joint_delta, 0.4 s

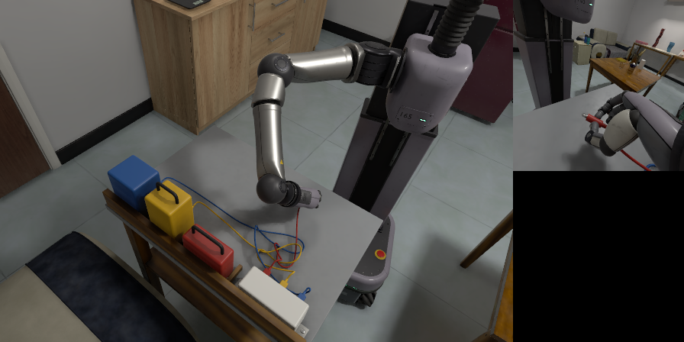R joints 100 53 50 85 144 85 101, 369 -210 48, -54 -12 -83, -22 97 0, 1, tips 15 28 90, 16 46 91, 5 38 53, -8 36 48. Torso joints 706. Base. Camera 992 -169 788, -65 -20 -73, -36 93 7

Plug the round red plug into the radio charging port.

R517508516521409522415499t501509496i501492496m500500500r500500500 B500500500
